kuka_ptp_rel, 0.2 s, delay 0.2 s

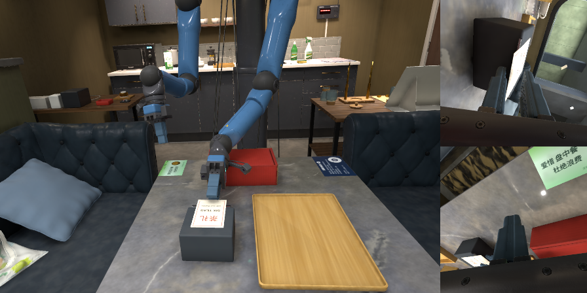R joints -10 9 102 12 -94 -80, 528 -87 904, 24 25 -94, -97 -2 -25, 0. L joints -13 17 50 -96 -32 18, 688 191 832, 90 32 -28, 26 10 96, 23. Torso joints 726. Base. Camera 1226 503 1226, -82 -43 -37, -45 89 -5

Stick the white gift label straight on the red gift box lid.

R: PTP_REL {A1 0.01, A2 0.11, A3 -0.20, A4 0.01, A5 0.04, A6 -0.02}
L: PTP_REL {A1 0.03, A2 0.18, A3 -0.34, A4 -0.21, A5 0.02, A6 0.25}
L: GRIP(0.1)
